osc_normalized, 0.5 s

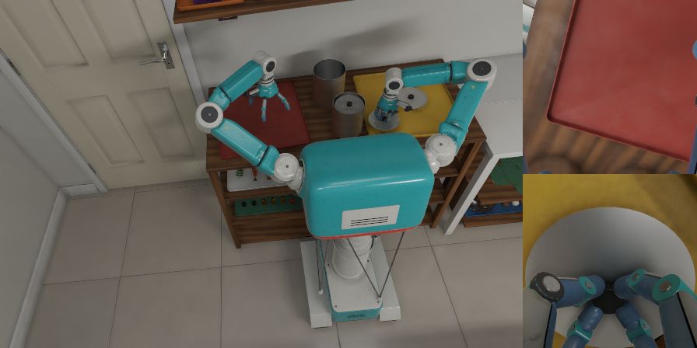R 397 -189 39, 2 1 -100, 0 100 1, 16, tips 0 -15 121, 14 0 121, 0 15 122, -17 0 122. L 399 298 189, -1 0 -100, 34 94 0, 126, tips 0 79 119, 79 0 119, 0 -79 119, -79 0 119. Base. Camera -740 289 1267, 60 5 -80, -6 -99 -11

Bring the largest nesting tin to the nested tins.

[0.004, 0.034, 0.687, 0.000, 0.000, 0.000, 0.99, 0.000, 0.048, -0.050, -0.055, 0.000, -0.084, 0.000, -0.056, -0.088, 0.056, 0.000, -0.085, 0.000, 0.000, 0.000, 0.000, 0.000, 0.000, -1.00, 0.000, 0.000, 0.000, 0.000, 0.000, 0.000, 0.000, 0.000, 0.000, 0.000, 0.000, 0.000, 0.000, 0.000, 0.000]
